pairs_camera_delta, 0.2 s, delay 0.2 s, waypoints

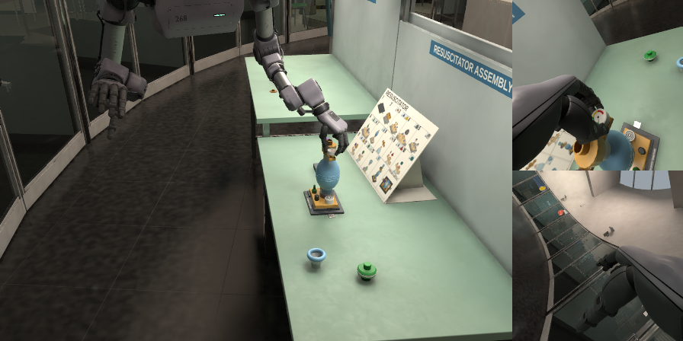R -329 -107 1054, 1 93 -38, 38 -35 -85, 96, tips 15 -12 123, 26 105 124, 5 106 125, -16 106 122, -40 102 103. L 268 -70 1605, 2 89 45, -83 -24 51, 25, tips 15 -25 124, 22 -64 125, 5 -64 125, -12 -43 56, -28 -41 51. Base. Camera 916, -2 -89 -45

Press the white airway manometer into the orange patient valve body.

R: position x=+0 y=-1 z=+0 rotation rx=+0.2 ry=+0.0 rz=+0.1 thumb thumb_x=+0 thumb_y=+0 thumb_z=+0 | L: position x=-1 y=-1 z=+0 rotation rx=-0.1 ry=+0.8 rz=+0.4 grip=-14 thumb thumb_x=+7 thumb_y=-48 thumb_z=-24 index index_x=-2 index_y=+24 index_z=-10 middle middle_x=+0 middle_y=+23 middle_z=-11 ring ring_x=+0 ring_y=+1 ring_z=+0 little little_x=+0 little_y=+1 little_z=+0 | base forward=+0 left=+0 turn_left=+0.0
